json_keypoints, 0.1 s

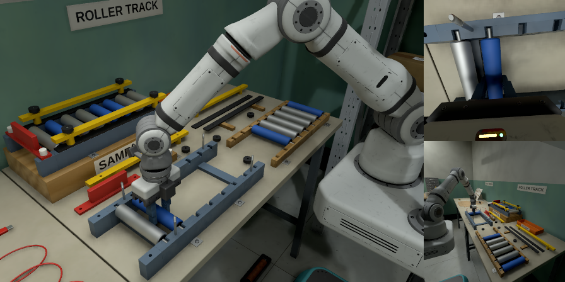R 428 478 42, 0 0 -100, 5 -100 0, 33. Base. Camera -51 850 622, 55 -65 -52, -75 -66 2
{"arm": {"points": [428.5, 478.0, 162.1, 427.0, 504.4, 42.2, 429.6, 451.7, 42.1]}, "base": [0.0, 0.0, 0.000]}

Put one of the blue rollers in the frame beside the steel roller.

{"arm": {"points": [428.5, 478.2, 161.9, 426.8, 512.1, 41.9, 430.0, 444.4, 41.9]}, "base": [0.1, -0.1, 0.001]}
